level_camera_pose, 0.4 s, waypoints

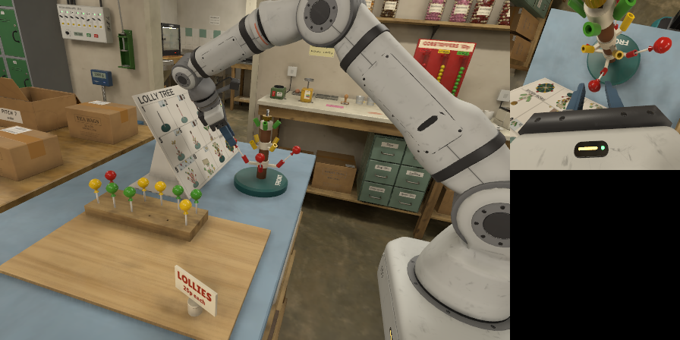R -49 277 821, 48 83 29, 19 22 -96, 37. Base. Camera 421, 3 42 91, 100 -8 0
R488569455548583529519522404037 B500500500

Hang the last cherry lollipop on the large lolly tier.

R472560436532590531522524406037
